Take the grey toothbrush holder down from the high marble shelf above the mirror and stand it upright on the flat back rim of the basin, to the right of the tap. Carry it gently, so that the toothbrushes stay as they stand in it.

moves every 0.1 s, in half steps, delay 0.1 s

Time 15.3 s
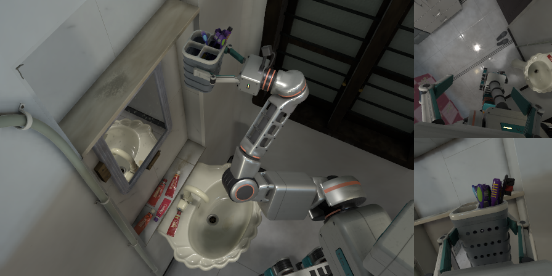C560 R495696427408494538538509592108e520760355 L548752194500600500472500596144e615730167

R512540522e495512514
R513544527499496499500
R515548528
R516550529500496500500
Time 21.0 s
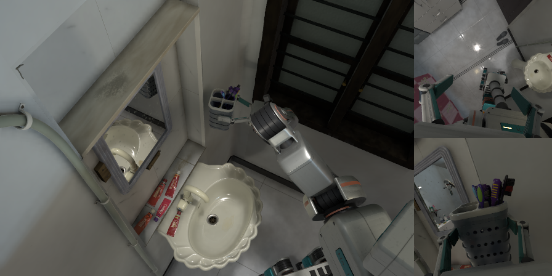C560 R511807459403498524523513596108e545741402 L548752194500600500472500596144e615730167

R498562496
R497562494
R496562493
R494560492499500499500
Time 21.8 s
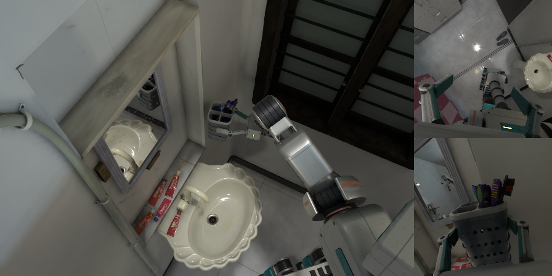C560 R510828458403498525524513596108e548753417 L548752194500600500472500596144e615730167

R487556479500504497500
R485556478
R485554475500504500500
R482554475500504500500
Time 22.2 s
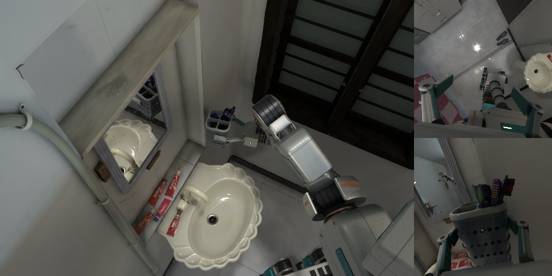C560 R507838454404499527526513596108e549759422 L548752194500600500472500596144e615730167

R482554475500504500500
R481552474500504500500
R482552472
R482552472499504499500
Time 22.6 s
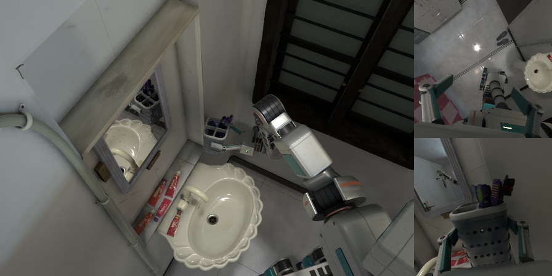C560 R504848450404498529529513595108e550766427 L548752194500600500472500596144e615730167

R484552474499504499500e524546533
R481552474500504497500e536550540
R482552475501504499500e551556548
R480552475500506500500e559564551
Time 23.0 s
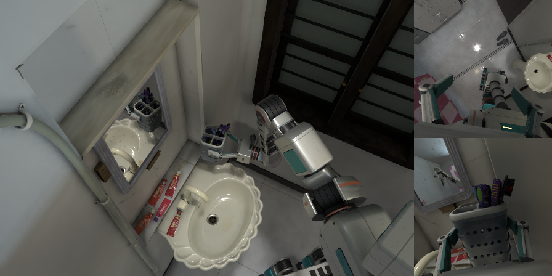C560 R501857446405499532531513594108e555774434 L548752194500600500472500596144e615730167

R480552475499506499500e561570546
R478552474499506499500e556576540
R478550474499506499500e556580534
R478552474499508499500e552588527
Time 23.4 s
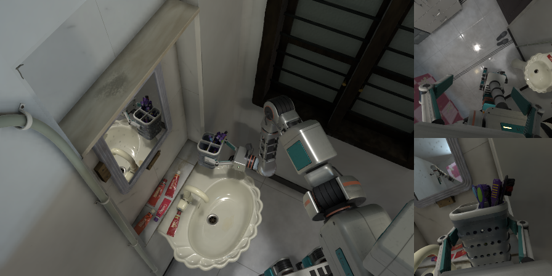C560 R498866441407498536535513593108e565786442 L548752194500600500472500596144e615730167

R475552474500508500500
R475552474501508499500
R475550477501508499500
R478548479499508499500
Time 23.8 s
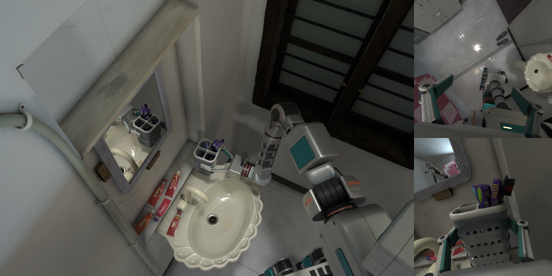C560 R493875437409498541540513591108e574803446 L548752194500600500472500596144e615730167

R480544481499508499500
R481538482500506500500
R484532485500506500500
R488526486
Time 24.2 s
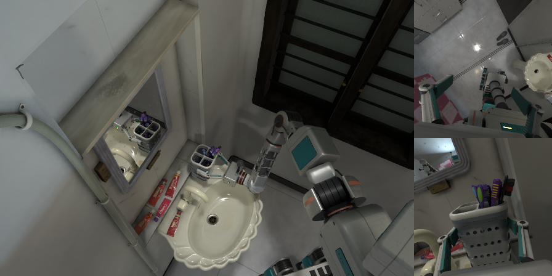C560 R490883434411499545545513588108e579817446 L548752194500600500472500596144e615730167

R491522489499504499500
R494514492
R496510496
hold
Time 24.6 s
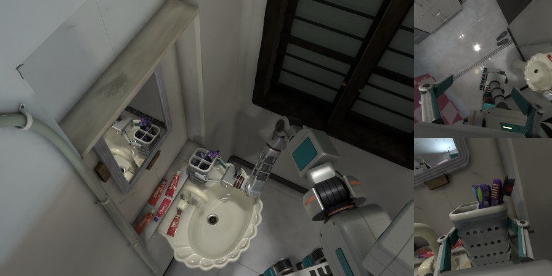C560 R488887432412499548547513587108e581825444 L548752194500600500472500596144e615730167

R499502499
hold
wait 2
R500500500501500501500
R500502500503500500500
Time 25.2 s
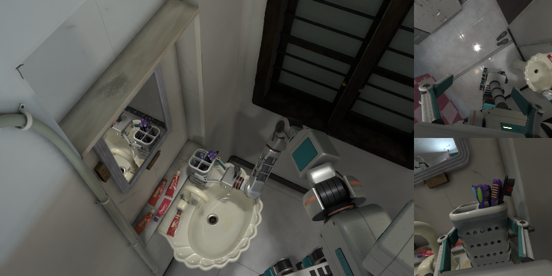C560 R487888431412499548547513587108e581826444 L548752194500600500472500596144e615730167

R499504499504500498500
R497506497506500497500
R496510496507500496500e510518495
R496512493507500496500
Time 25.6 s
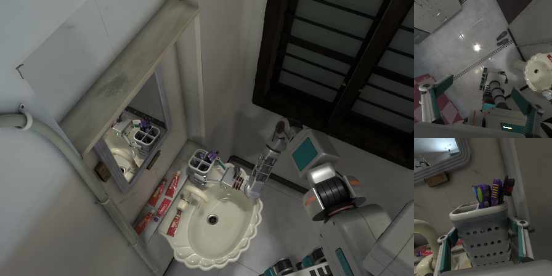C560 R487889431412499548547511587108e582827444 L548752194500600500472500596144e615730167

R496514493508500494500
R496516493508500494500
R494516494508500494500
R494514494507500496500
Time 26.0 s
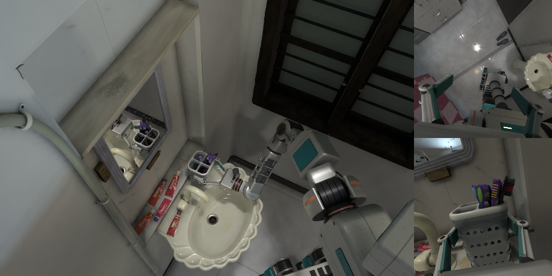C560 R486891430412499548547507588108e583831443 L548752194500600500472500596144e615730167

R494512494507500496500
R498512496
R499510499503500497500
R499510499
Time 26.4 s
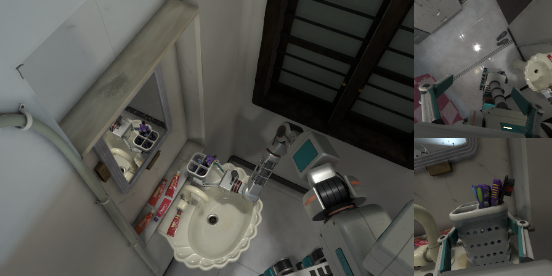C560 R485893429412500548548501588108e583834441 L548752194500600500472500596144e615730167

hold
R500506500
R500504500
hold
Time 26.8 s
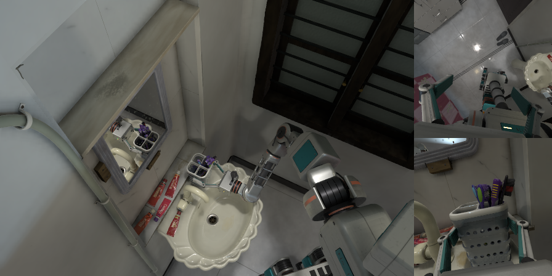C560 R485895429412500548548500588108e584835441 L548752194500600500472500596144e615730167

hold
R503504500500500500510
hold
R503504500500500500522
hold
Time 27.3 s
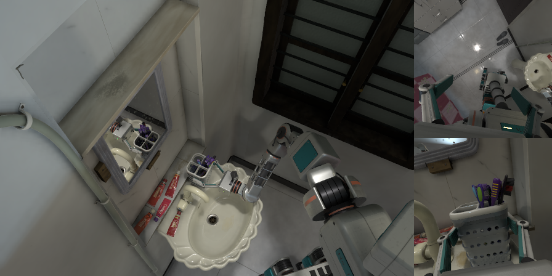C560 R485895429412500548548500588115e584835441 L548752193500600500472500596144e615730167

hold
hold
hold
R506498497
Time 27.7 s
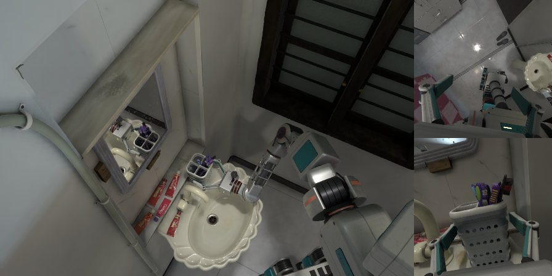C560 R485895429412500548548500588130e584835441 L548752193500600500472500596144e615730167

R514496491
R529494484
R545490476
R560486469
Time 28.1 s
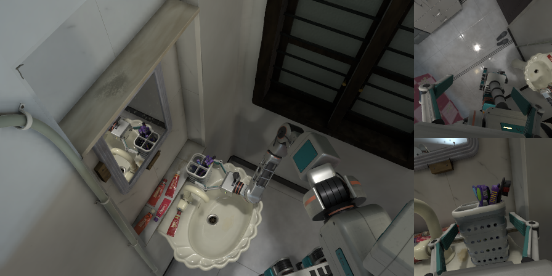C560 R487895428412500548548500588130e584835441 L548752194500600500472500596144e615730167

R571480463
R575476458e509486508
R577474457e506488506
R570476461
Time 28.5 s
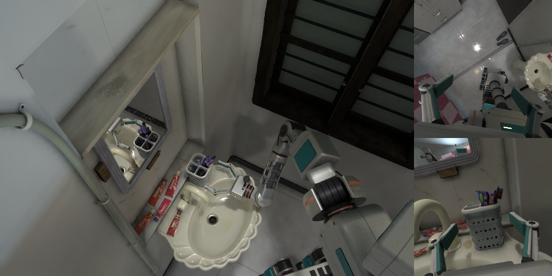C560 R500891421412500547547500588130e586832443 L548752194500600500472500596144e615730167

R560480469
R546486478
R531490485
hold
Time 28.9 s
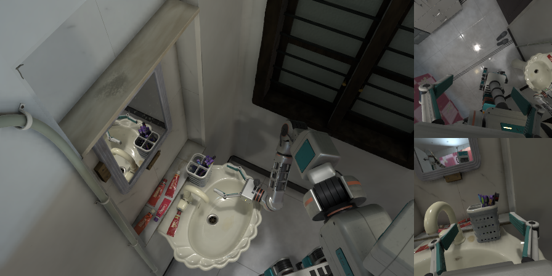C560 R510888416412500547547500588130e588831444 L548752194500600500472500596144e615730167

R506498497
R501500499
hold
hold
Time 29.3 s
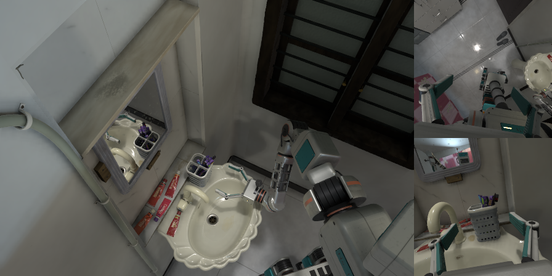C560 R512887415412500548548500588130e589831444 L548752194500600500472500596144e615730167

hold
hold
hold
hold
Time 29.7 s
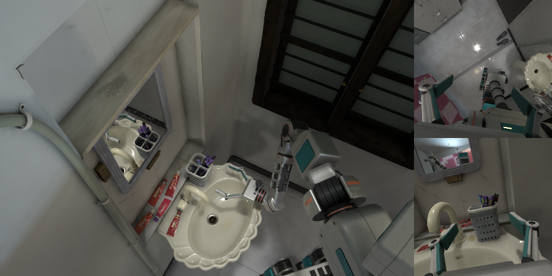C560 R512888415412500548548500588130e589831443 L548752194500600500472500596144e615730167

hold
hold
hold
hold
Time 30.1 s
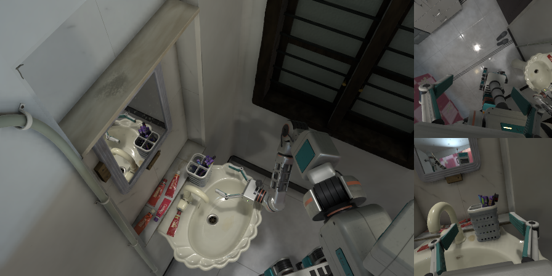C560 R512888415412500548548500588130e589831443 L548752194500600500472500596144e615730167

done
